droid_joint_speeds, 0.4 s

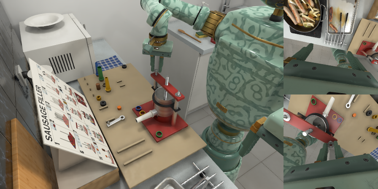R joints 118 51 -99 121 -108 111 -13, 375 -205 289, 0 0 -100, 73 -69 0, 21. L joints 137 46 -115 81 162 -128 77, 477 324 412, 0 0 -100, 0 -100 0, 110. Torso joints 417. Base. Camera 741 336 730, -35 -65 -67, -88 48 -1

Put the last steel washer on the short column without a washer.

[-0.05, 0.00, -0.01, 0.02, -0.03, -0.05, 0.04, 1.00, 0.00, 0.00, 0.00, 0.00, 0.00, 0.00, 0.00, 0.00, 0.000, 0.000, 0.000, 0.000]
